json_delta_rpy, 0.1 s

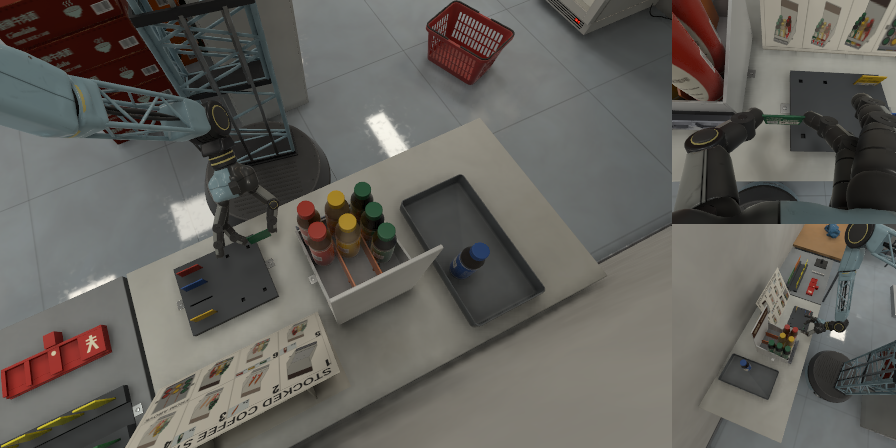R 555 29 103, 72 11 -68, 18 -98 2, 53, tips 0 -40 176, 30 96 176, 0 37 178, -30 97 176. Base. Camera 913 184 902, -38 5 -93, 24 97 -4

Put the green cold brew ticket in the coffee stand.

{"arm": {"position": {"x": -12.5, "y": 23.6, "z": 1.0}, "grip": 0.25}}
